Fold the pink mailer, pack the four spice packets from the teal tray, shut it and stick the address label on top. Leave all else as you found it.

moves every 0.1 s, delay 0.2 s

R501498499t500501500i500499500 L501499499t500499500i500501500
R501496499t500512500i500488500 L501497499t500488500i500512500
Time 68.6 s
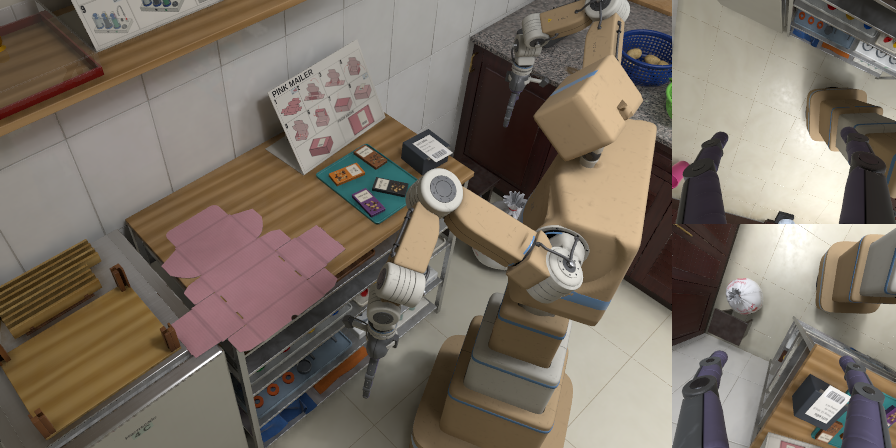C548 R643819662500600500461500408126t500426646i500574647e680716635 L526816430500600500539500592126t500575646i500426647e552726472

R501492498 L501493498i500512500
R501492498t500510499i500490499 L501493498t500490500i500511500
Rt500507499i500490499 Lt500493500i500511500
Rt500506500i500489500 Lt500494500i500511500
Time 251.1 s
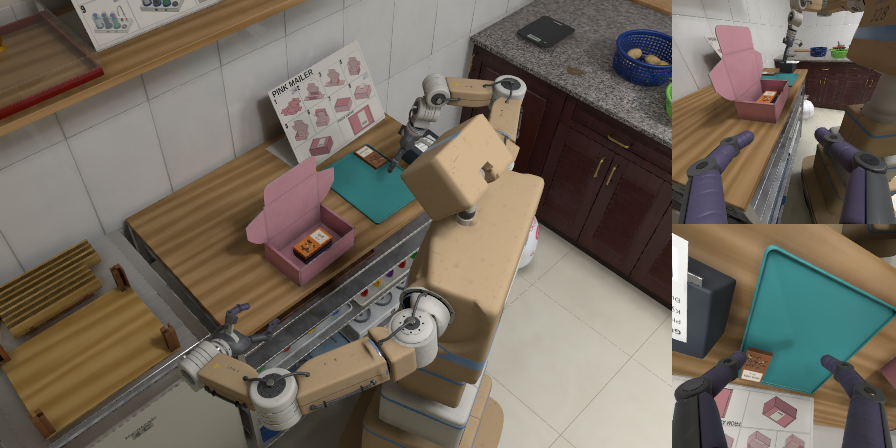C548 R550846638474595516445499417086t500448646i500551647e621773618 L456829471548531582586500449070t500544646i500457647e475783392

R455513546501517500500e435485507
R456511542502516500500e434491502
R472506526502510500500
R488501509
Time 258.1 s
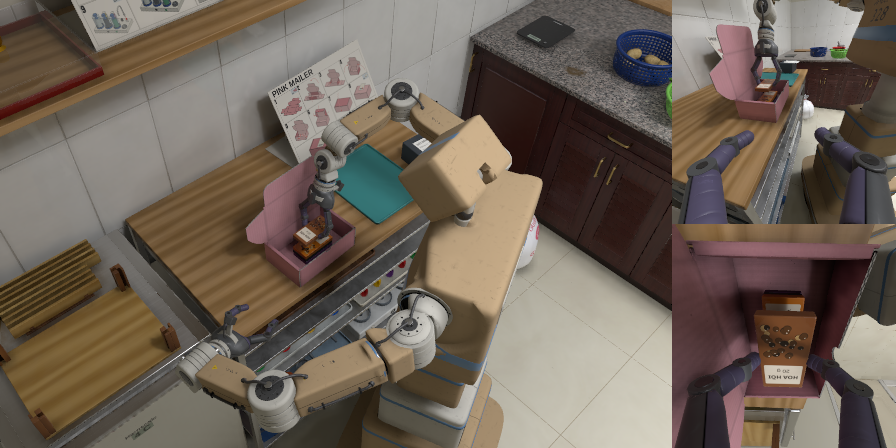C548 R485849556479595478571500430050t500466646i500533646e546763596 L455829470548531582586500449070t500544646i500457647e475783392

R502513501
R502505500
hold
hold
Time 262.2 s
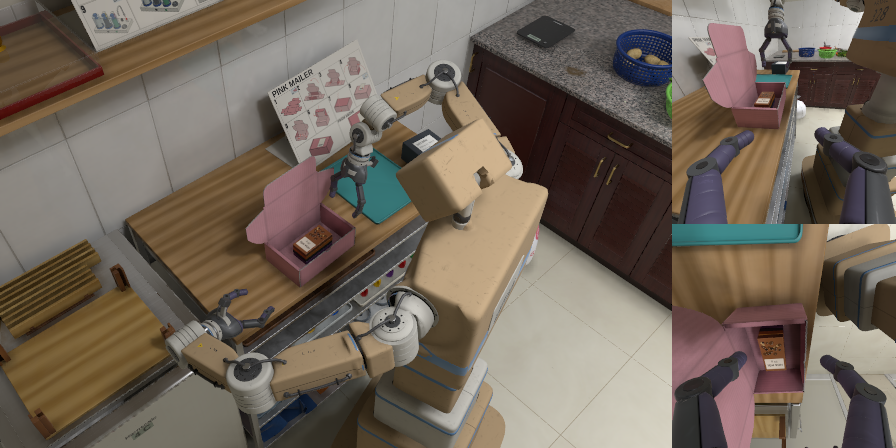C548 R511830569475595482559500419086t500448646i500550647e578752603 L452829485561530573577500436070t500544646i500457647e459783405

B502513442
B502511454
B501507471
B501503487
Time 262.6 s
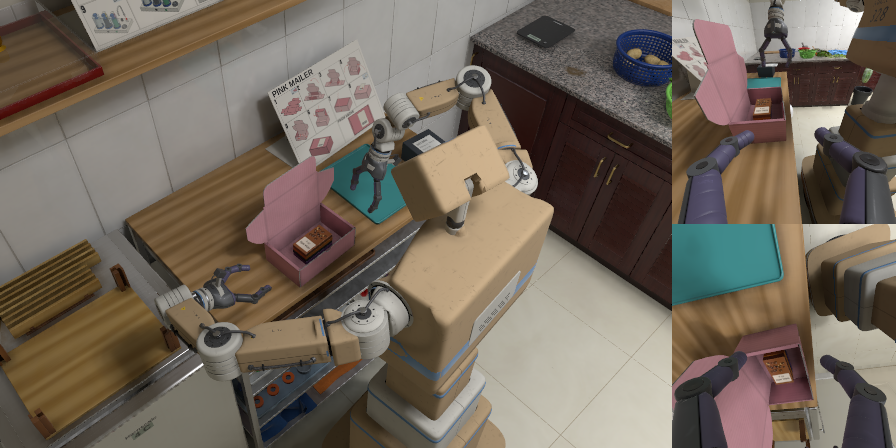C548 R524830575472595487543500410086t500448646i500550647e595752596 L451829503573531561564500423070t500544646i500457647e444783421

hold
hold
hold
hold
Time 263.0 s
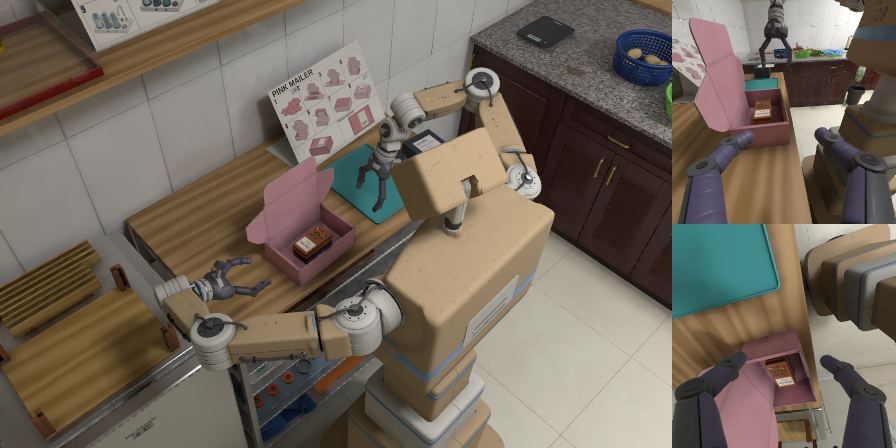C548 R525830575472595487542500409086t500448646i500550647e597752595 L451829504574531560563500423070t500544646i500457647e442783423

R501494503491511501500t500506500i500495500 L502498503511504510500t500493500i500507500
R501490507481522501500 L503498507522508521500t500488500i500512500
R501489509477527501500i500495500 L504498509527509525500t500489500i500512500
R501488509476527501500i500495500 L504498509528510526500t500497499i500505499
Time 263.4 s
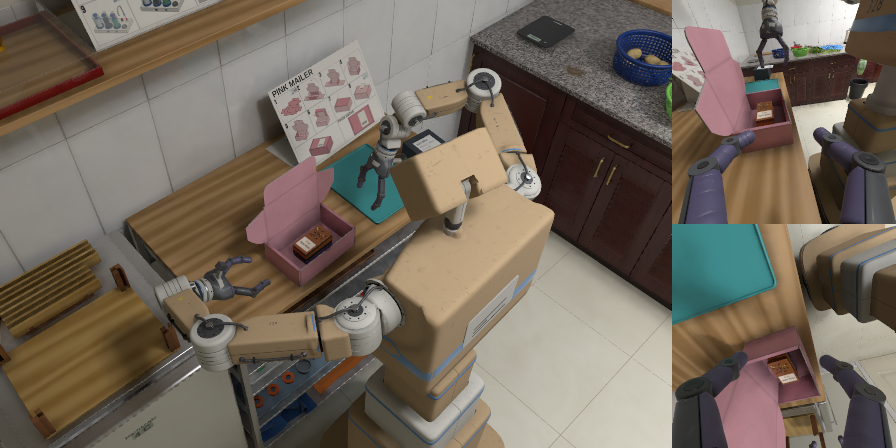C548 R525829576469593480528488405078t500453646i500547647e601754597 L451829505573532561558520421058t500538647i500462647e442783423

R500488509476527501500i500495500 L503498508528510526500t500491498i500513497
R499488509476526500500t500501500 L503498507528510525500t500496499i500504499
R498488510475526498500t500503500 L503499507528510526500t500492499i500510499
R497488509475525497500t500503500 L503500507527509525500t500502501i500496502
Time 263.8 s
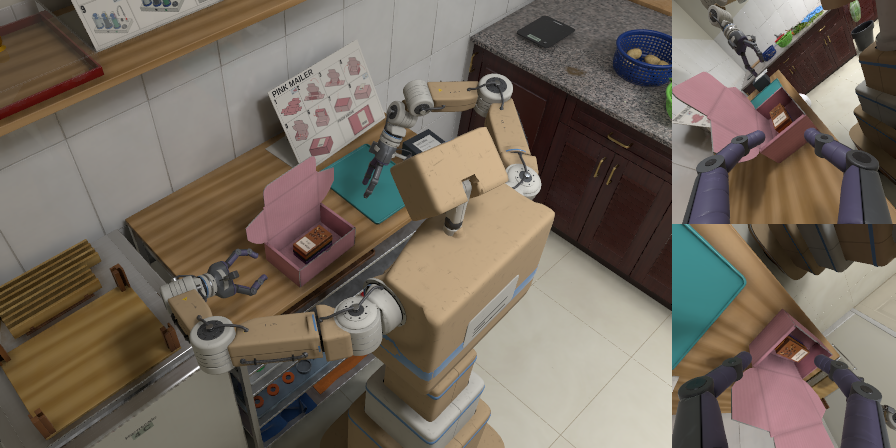C548 R524823580456581462487452413071t500455646i500542647e610761599 L452829510569533564525572436037t500528645i500474645e443782421

R495488510474524495500t500501500i500497500 L503500508528510525500t500503501
R493488511473522494500t500505499i500490499 L504502508528510526500i500494501
R491488512472520492500t500502500i500497500 L504503507527510526500
R490488511471519491500i500503500 L504503507527510526500
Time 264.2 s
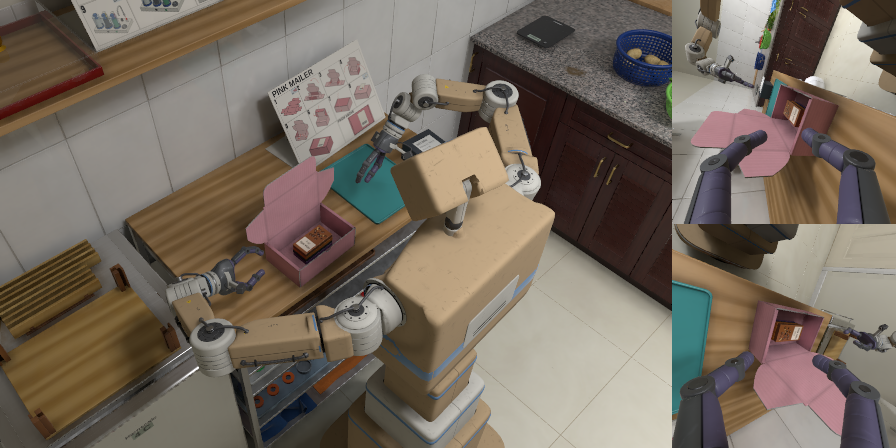C548 R521818585447568449457427446061t500459646i500536646e612767600 L453830513567532567487594468042t500530646i500471647e443783420

R488488511471518490500 L504504507527511526500
R488489512471516490500 L505505507527511526500
R487489513469515489500 L505507506527511527500
R487489512469515489500 L505508506526511527500e499501510
